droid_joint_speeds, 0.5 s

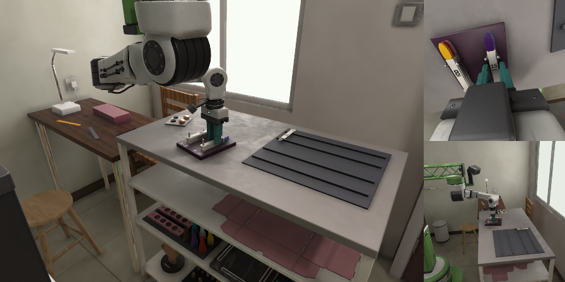R joints -86 77 102 122 -72 -87 -27, 632 134 895, 0 0 -100, -19 -98 0, 24. Torso joints 439. Base. Camera -81 -412 1321, 71 56 -44, 61 -79 -1

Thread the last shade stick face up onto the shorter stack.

[0.05, 0.08, -0.12, 0.03, -0.13, -0.06, 0.07, 0.75, 0.000, 0.000, 0.000, 0.000]
